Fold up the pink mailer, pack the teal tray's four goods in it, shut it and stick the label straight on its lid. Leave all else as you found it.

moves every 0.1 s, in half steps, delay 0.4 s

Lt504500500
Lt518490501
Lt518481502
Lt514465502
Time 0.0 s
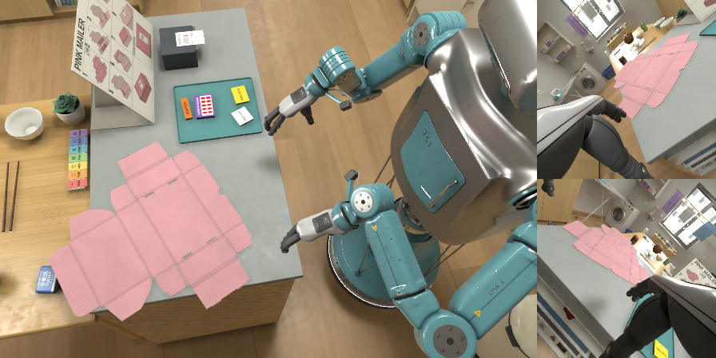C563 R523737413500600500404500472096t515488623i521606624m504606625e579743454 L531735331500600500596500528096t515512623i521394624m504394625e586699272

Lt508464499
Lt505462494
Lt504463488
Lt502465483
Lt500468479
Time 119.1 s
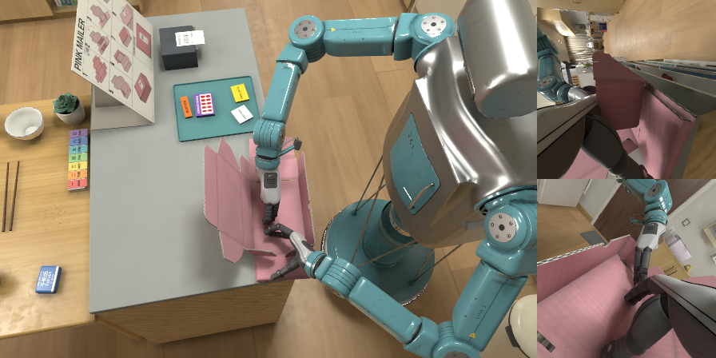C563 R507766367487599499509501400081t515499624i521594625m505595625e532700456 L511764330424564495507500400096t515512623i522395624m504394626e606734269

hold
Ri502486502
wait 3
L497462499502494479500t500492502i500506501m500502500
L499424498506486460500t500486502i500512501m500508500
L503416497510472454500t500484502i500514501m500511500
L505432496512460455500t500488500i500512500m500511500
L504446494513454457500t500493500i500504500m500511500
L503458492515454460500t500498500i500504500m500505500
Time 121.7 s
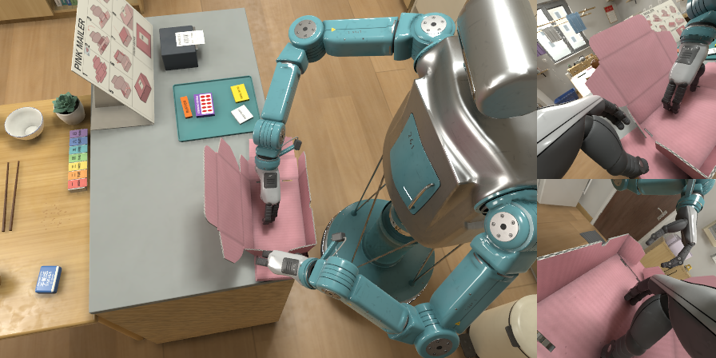C563 R507766367487599499509501400081t515499624i521594625m505595625e532700456 L517750322503595532599501489063t515492625i521414626m504414625e597738280

L494502536
L496502535
L495504533
L497502521i501499500
hold
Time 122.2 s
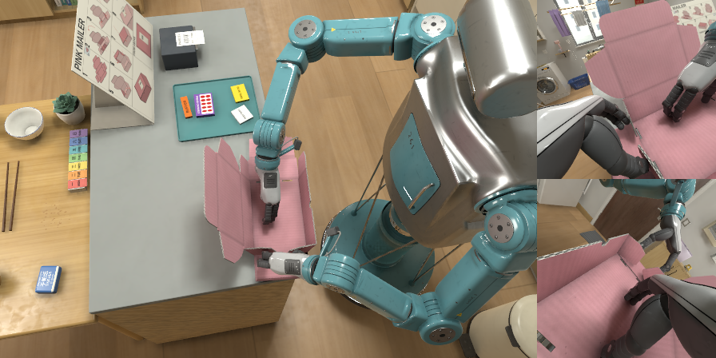C563 R507766367487599499509501400081t515499624i521594626m505595625e532700456 L516757328497590542600500507063t515493625i521414626m504414625e604745287

Ri502486501
Li500499499
hold
hold
Ri502487501
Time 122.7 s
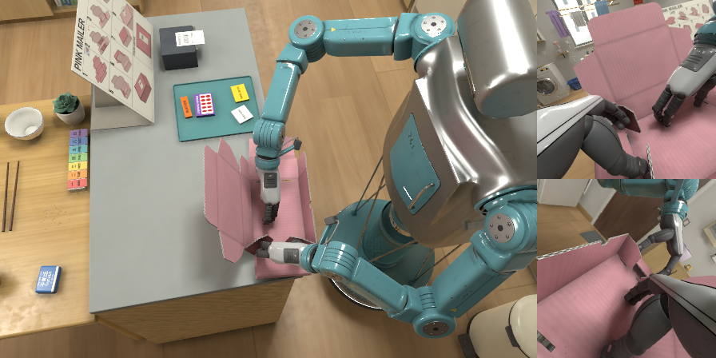C563 R507766367487599499509501400081t515499624i521594626m505595625e532700456 L516757334497591542600500507063t515493624i521414626m504414625e602746291

L498500501497500499500i500500501
L497492503487500500500
L496482506475500498500
L498476505472500497500m499499501
L498472505474500496500
L497470503477500497500
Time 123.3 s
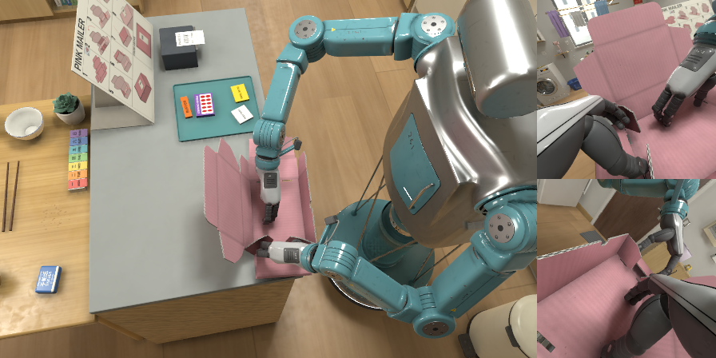C563 R507766367487599499509501400081t515499624i521594625m505595625e532700456 L516757334497591541600500507064t515493624i521413625m504414625e602746291

L496466502479502498500
L496460502482514499500m501501500
L496452502480528500500m501501499
L496446502478540501500
L498446501481544502500
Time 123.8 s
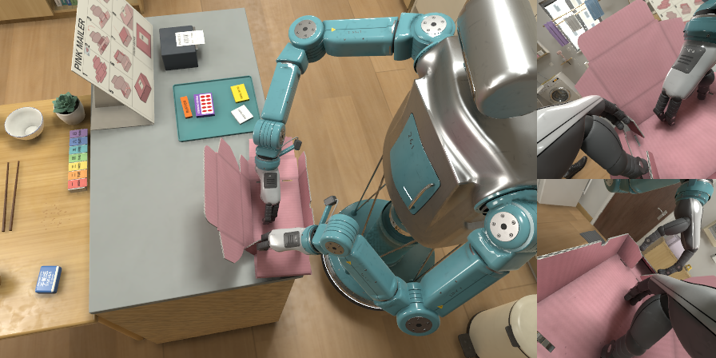C563 R507766367487599500509501400081t515499624i521594625m505595625e532700456 L516750334499598518600500507064t515493624i521414626m503413626e592743292

L498464501489530501500
Ri501487501 L497488499496510500500
hold
hold
L537518518502490508500
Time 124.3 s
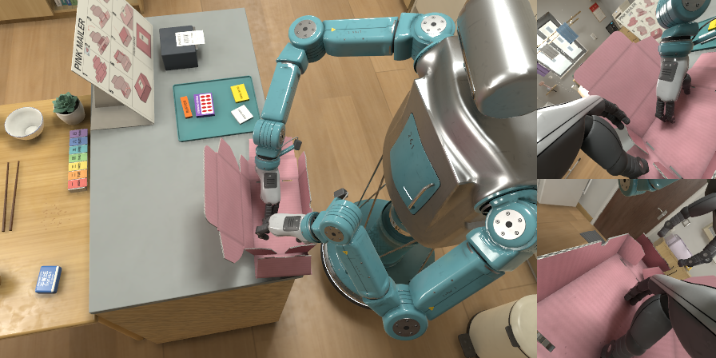C563 R507766367487599500509501400081t515499624i521594625m505595625e532700456 L516736334500600501598501478064t515493624i521413626m504414625e581734289

L573536535505480520500
L581550538508474527500
Ri502487501 L566554529511474528500
L539554522510482522500
L510550513508490512500
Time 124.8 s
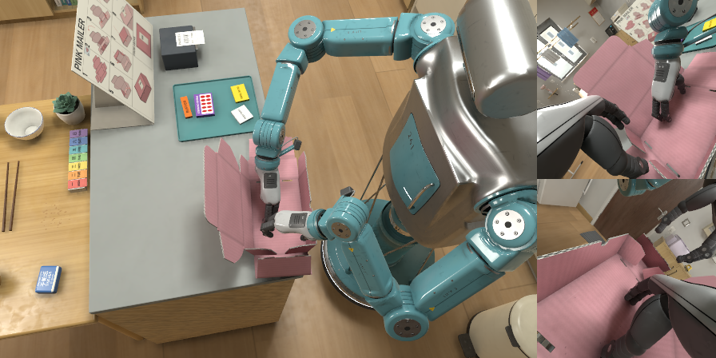C563 R507766367488599499509501400081t515499624i521594625m505595625e532700456 L521738336495600500598505481064t515493624i521413626m504414625e582735289

L487538506
L477522504
L474508501500500500500
L475500498
L488500499
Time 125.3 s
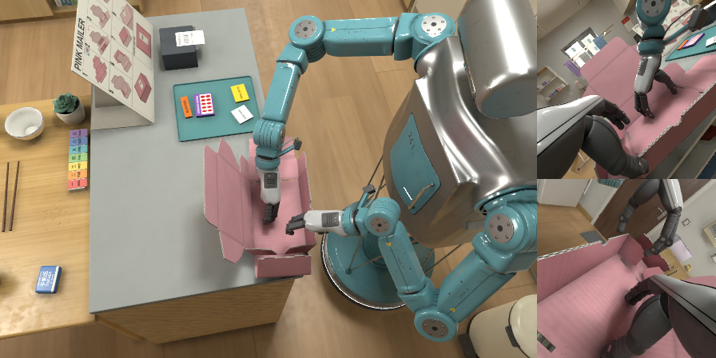C563 R507766367487599500509501400081t515499624i521594625m505595625e532700456 L532751342476597506597524499064t515493624i521413626m504414625e605747289

Ri502487502 L503504501
L512506501
L513498494502500499500
L516472464515504493500
L517446431529510487500
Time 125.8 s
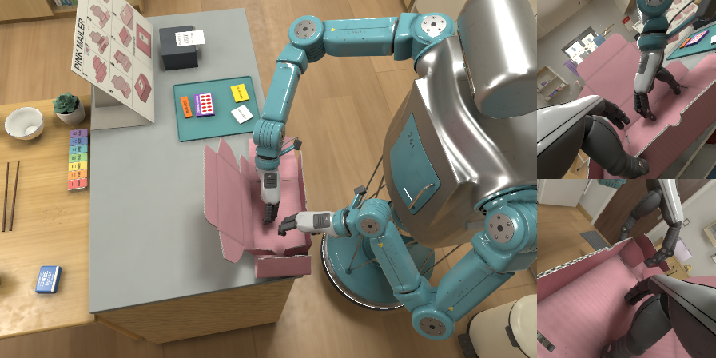C563 R507766367488599500509501400081t515499624i521594625m505595625e532700456 L528752342476597506597524499064t515493624i521413626m504414625e604747290

L501438411536516483500
L481444405540518482500
Ri502487501 L452456410544516480500
L429472416546514481500
L407488426544512482500
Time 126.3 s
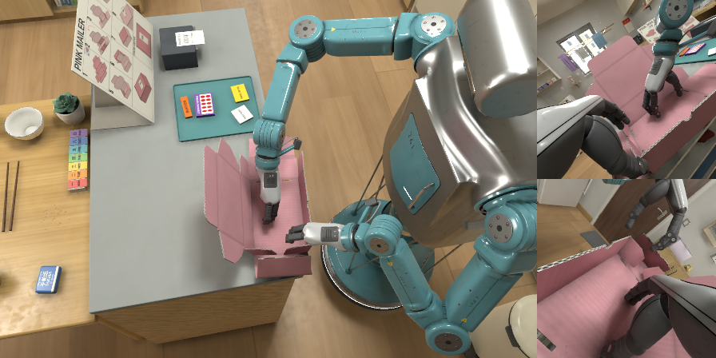C563 R507766367487599499509501400081t515499624i521594626m505595625e532700456 L532745334483596520598518497064t515493625i521413626m504414625e608744282

L393504439543510483500
L388516457537508485500
L389522474530508488500
Ri502487500 L404524498520506491500
L421524521513506494500
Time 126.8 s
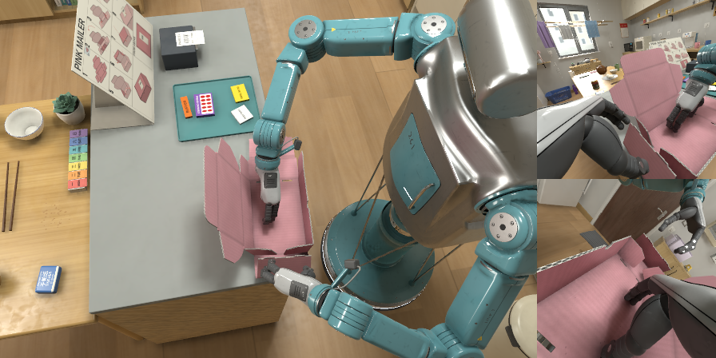C563 R507766367487599499509501400081t515499624i521594626m505595625e532700456 L516736313503582557599505487064t515493625i521413626m504414625e604732268

L452522544
Ri502487501 L481518559
L509506549
L526494523
Ri502487502 L534488507
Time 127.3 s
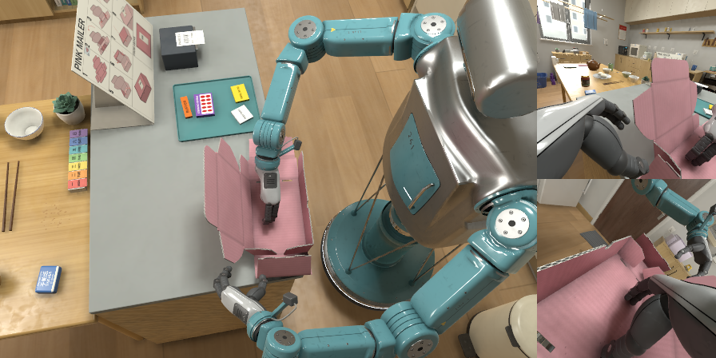C563 R507766367487599500509501400081t515499624i521594625m505595625e532700456 L492740311514566574598500481064t515493625i521413626m504414625e579725278

L535488504
L533488505
L535490504
L535492504
L534494502
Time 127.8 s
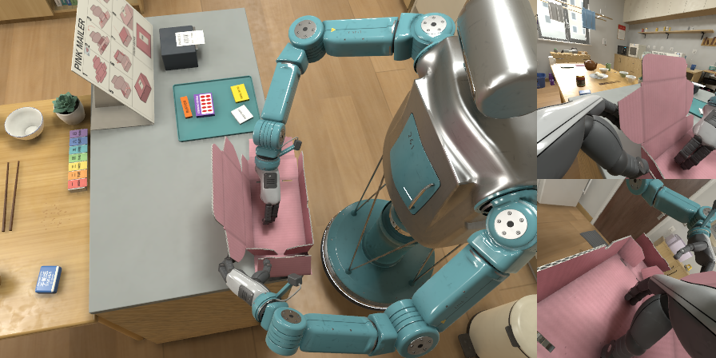C563 R507766367487599500509501400081t515499624i521594625m505595625e532700456 L497739319514567573598500481064t515493625i521413626m504414625e581729280

hold
L498502501i500501499
L487504500
Ri501486502 L485504500
L486504498
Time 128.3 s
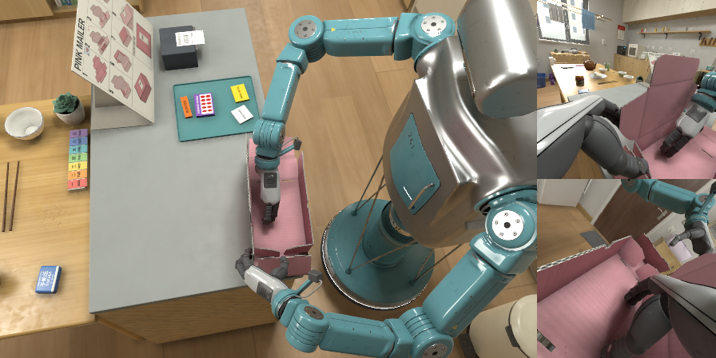C563 R507766367487599500509501400081t515499624i521595625m505595625e532700456 L506736320514567573598500481064t515493625i521413626m504414625e589732276

L484504499i500500501
L484506499
L484506499
Ri502487501 L486504498
L486502498
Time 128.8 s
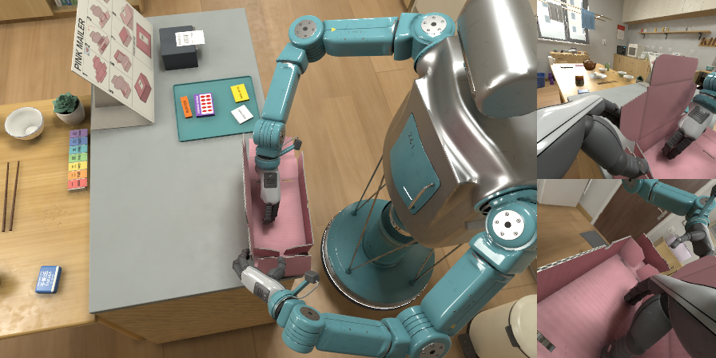C563 R507766367487599499509501400081t515499624i521594626m505595625e532700456 L504737320514567573598500481064t515493625i521414625m504414625e588731277

L484504499
L485506500
L488504499
Ri502487500
hold
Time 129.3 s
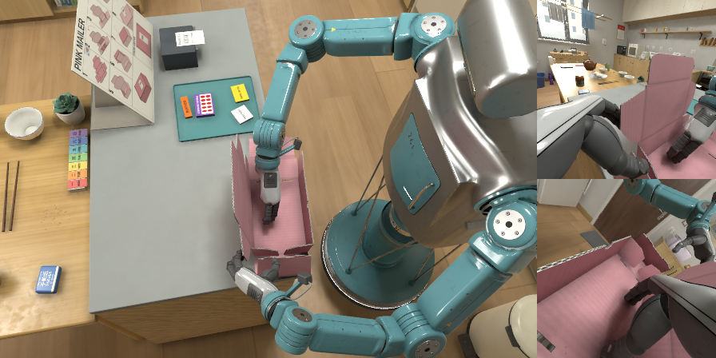C563 R507766367487599499509501400081t515499624i521594626m505595625e532700456 L500738319514567573598500481064t515493625i521414626m504414625e585730278

hold
L501502460t500499500m500502500
L507504420498504505500t500497500i500501500m500501500
Ri502487502 L522508418488514523500t500487500i500507500m500504500
L538512443478524539500t500498500i500500499m500501500
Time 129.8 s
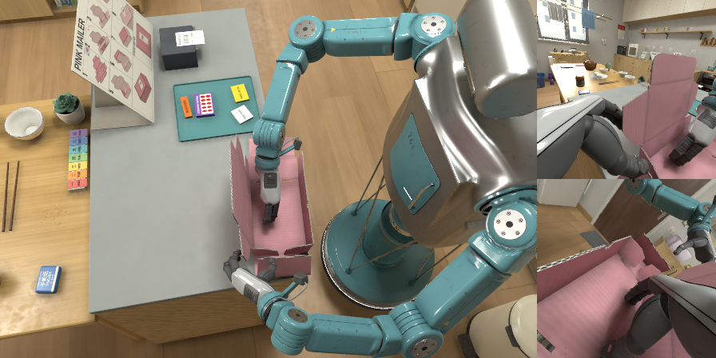C563 R507766367487599499509501400081t515499624i521594625m505595625e532700456 L499738319514567573598500481064t515493625i521414626m504414625e583729278

L548516465475530547500t500489499i500507499m500504499
L549518478479528549500t500505500i500498500m500499500
L542522492487524554500i500498500
L532524503498520558500
Ri502486501 L527526510501518559500
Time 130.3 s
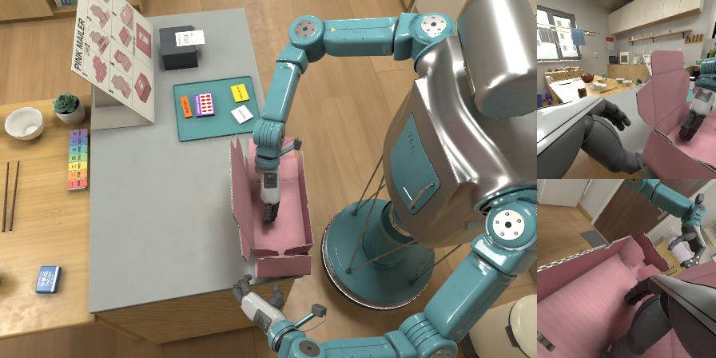C563 R507766367487599500509501400081t515499624i521595625m505595625e532700456 L505740303508576564593517468054t515486625i521417625m504417625e589728272

L521526512501516559500
L519528513501516561500
L517530514503514560500
L513532514511506557500
L509534516519496555500
